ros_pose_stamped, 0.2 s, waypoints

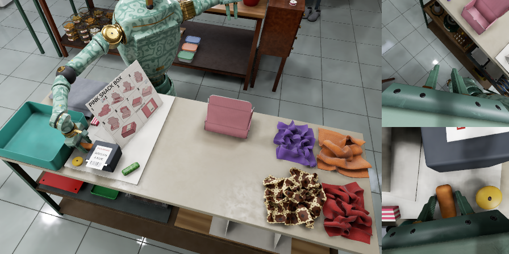R 490 -609 828, 12 22 -97, 75 -66 -6, 49. L 372 370 1124, 46 -12 -88, -26 -97 0, 30. Base. Camera 1397 -617 1927, -51 35 -78, 57 82 0
right_pose: {position: {x: 0.4899, y: -0.6090, z: 0.8279}, orientation: {x: -0.907, y: -0.403, z: -0.098, w: 0.077}}
right_gripper: {position: 0.0488}
left_pose: {position: {x: 0.3724, y: 0.3703, z: 1.1236}, orientation: {x: 0.961, y: -0.126, z: 0.243, w: 0.032}}
left_gripper: {position: 0.0300}
base: {forward: 0.0000, left: 0.0000, turn_left: 0.000}

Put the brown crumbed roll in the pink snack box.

right_pose: {position: {x: 0.4900, y: -0.6087, z: 0.8281}, orientation: {x: -0.906, y: -0.403, z: -0.098, w: 0.078}}
right_gripper: {position: 0.0458}
left_pose: {position: {x: 0.3721, y: 0.3703, z: 1.1241}, orientation: {x: 0.961, y: -0.126, z: 0.243, w: 0.032}}
base: {forward: 0.0001, left: 0.0000, turn_left: 0.000}
